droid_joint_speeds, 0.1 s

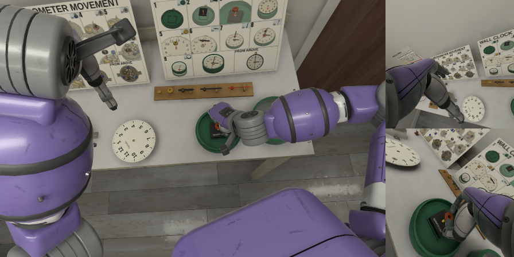R joints 120 60 -109 125 45 -64 78, 492 -192 49, 0 0 -100, 100 2 0, 9, tips 17 30 107, 18 62 108, 6 45 64, -10 42 56. L joints 133 4 -44 64 48 -115 41, 581 20 438, 0 0 -100, -100 0 0, 96, tips 15 12 123, 21 -106 124, 4 -106 125, -13 -107 122. Torso joints 415. Base. Camera 296 -24 777, 31 -12 -94, -55 -83 -8

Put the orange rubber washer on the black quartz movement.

[-0.07, -0.01, -0.01, -0.02, -0.08, 0.03, 0.03, 1.00, 0.000, 0.000, 0.000, 0.000, 0.000, 0.000, 0.000, 0.000, 0.000, 0.000, 0.000, 0.000, 0.00, 0.00, 0.00, 0.00, 0.00, 0.00, 0.00, 0.00, 0.000, 0.000, 0.000, 0.000, 0.000, 0.000, 0.000, 0.000, 0.000, 0.000, 0.000, 0.000, 0.000, 0.000, 0.000, 0.00]
